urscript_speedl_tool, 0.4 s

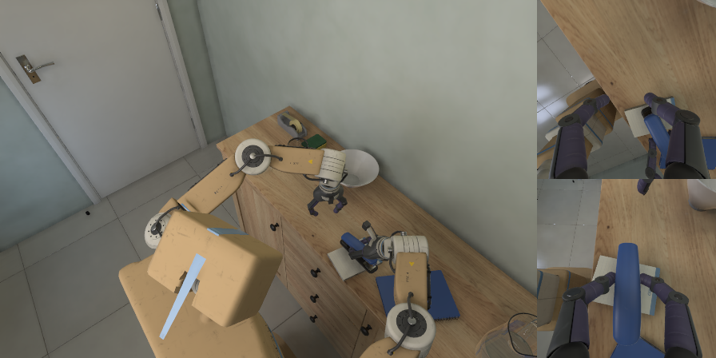R 202 1043 597, -34 79 51, 83 0 56, 30, tips 0 -22 146, 0 24 146. L 111 1001 709, -2 100 8, 99 1 13, 51, tips 0 34 146, 0 -33 146. Camera 1131, -6 76 65, 100 8 0

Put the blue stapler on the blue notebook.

speedl(in_tool([-0.168, 0.063, -0.130, -0.38, 0.01, 0.50]), a=5) # right
rq_move(225) # right
set_thumb([0.000, 0.000, 0.000]) # right
set_index([0.000, 0.000, 0.000]) # right
speedl(in_tool([-0.056, 0.033, 0.015, -0.09, 0.32, 0.54]), a=5) # left
rq_move(19) # left
set_thumb([0.000, 0.068, 0.001]) # left
set_index([0.000, -0.073, 0.001]) # left
